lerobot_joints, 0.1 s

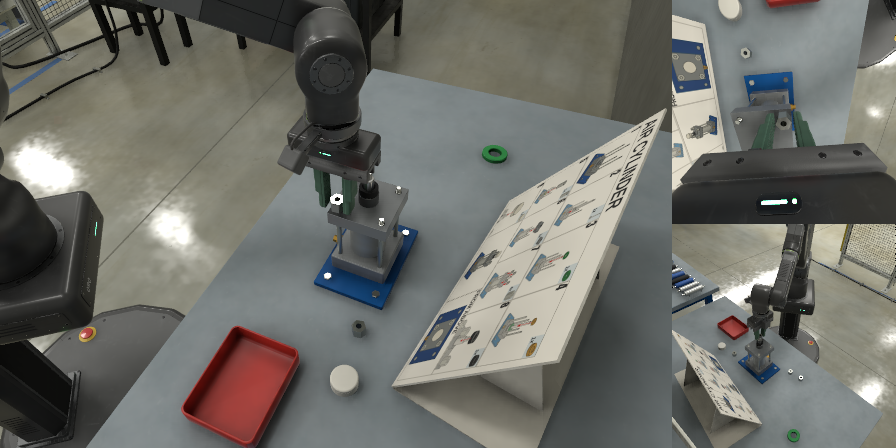R joints 9 40 75 0 65 120, 591 -147 161, 0 0 -100, -78 62 0, 26. Torso joints 442. Base. Camera 501 -616 660, 12 64 -76, 97 -23 -4
{"j1.pos": 8.7, "j2.pos": 40.4, "j3.pos": 74.5, "j4.pos": -0.1, "j5.pos": 65.3, "j6.pos": 119.8, "grip.pos": 24, "t1.pos": 442.4, "forward.pos": 0.0, "left.pos": 0.0, "turn_left.pos": 0.0}

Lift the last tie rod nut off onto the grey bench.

{"j1.pos": 8.7, "j2.pos": 40.3, "j3.pos": 74.6, "j4.pos": -0.1, "j5.pos": 65.0, "j6.pos": 141.3, "grip.pos": 0, "t1.pos": 442.4, "forward.pos": 0.0, "left.pos": -0.1, "turn_left.pos": 0.0}
